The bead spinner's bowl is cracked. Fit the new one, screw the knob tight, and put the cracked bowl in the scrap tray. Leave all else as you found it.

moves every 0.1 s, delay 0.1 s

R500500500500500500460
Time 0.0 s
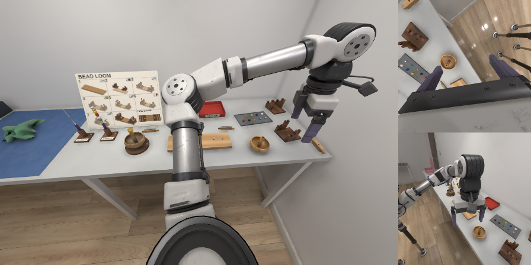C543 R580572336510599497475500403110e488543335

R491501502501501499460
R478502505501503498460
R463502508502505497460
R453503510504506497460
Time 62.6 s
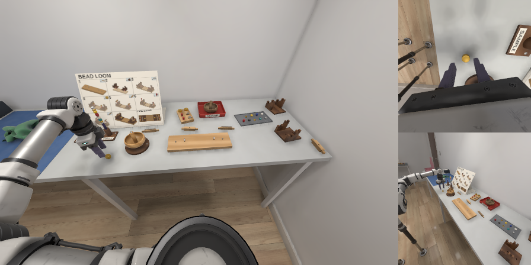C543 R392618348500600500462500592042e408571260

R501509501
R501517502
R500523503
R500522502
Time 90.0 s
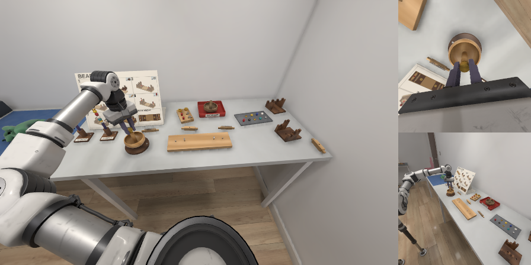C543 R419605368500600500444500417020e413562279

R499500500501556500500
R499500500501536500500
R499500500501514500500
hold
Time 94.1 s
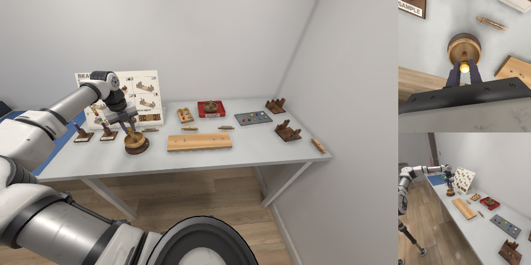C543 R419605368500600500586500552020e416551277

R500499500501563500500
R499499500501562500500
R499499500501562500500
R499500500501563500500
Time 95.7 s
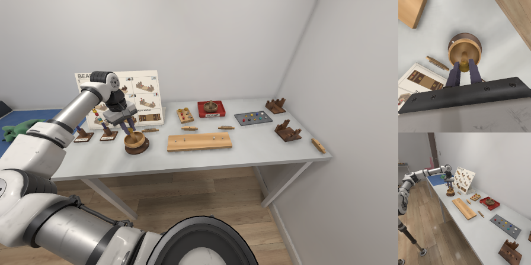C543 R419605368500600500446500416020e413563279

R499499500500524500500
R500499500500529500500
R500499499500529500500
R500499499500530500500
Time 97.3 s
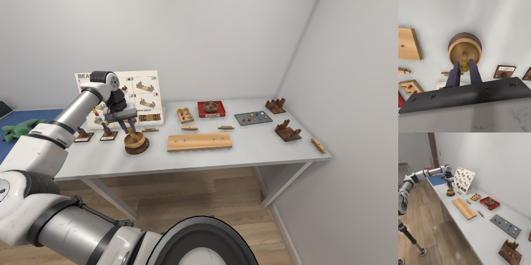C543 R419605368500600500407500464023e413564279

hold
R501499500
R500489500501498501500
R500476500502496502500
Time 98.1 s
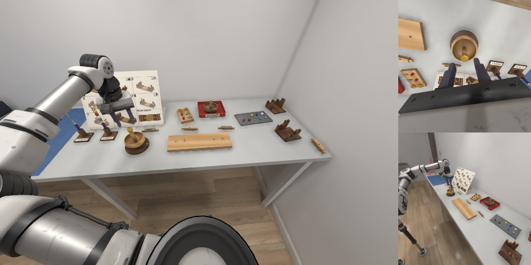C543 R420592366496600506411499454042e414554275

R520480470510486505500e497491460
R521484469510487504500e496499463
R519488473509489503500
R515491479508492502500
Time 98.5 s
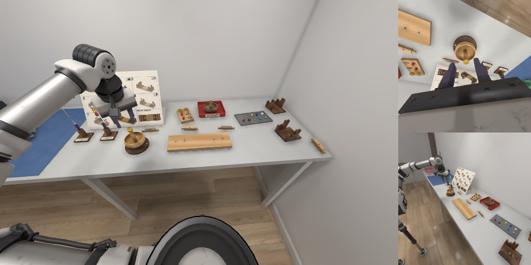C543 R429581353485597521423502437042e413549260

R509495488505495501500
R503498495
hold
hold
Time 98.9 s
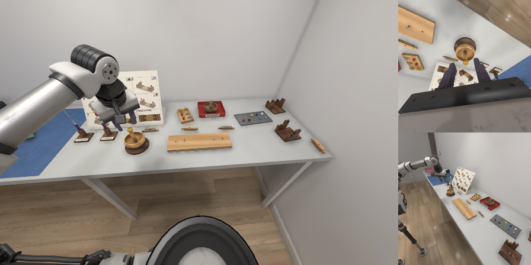C543 R432579349482595526427505432042e413549252

hold
hold
hold
hold
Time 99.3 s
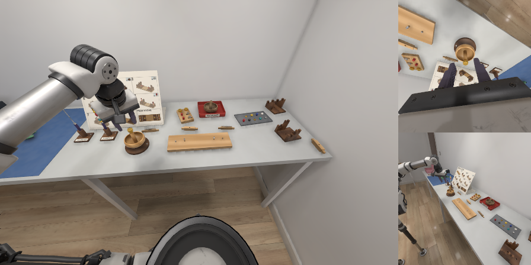C543 R432579349483595526427505432042e413549252

hold
hold
hold
hold
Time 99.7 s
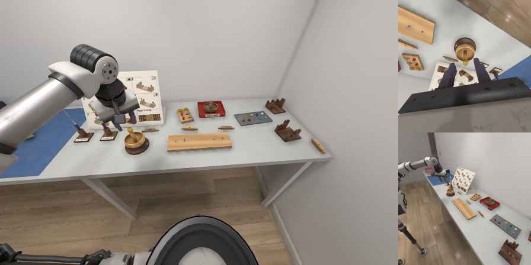C543 R432579349483595526427505432042e413549252

done
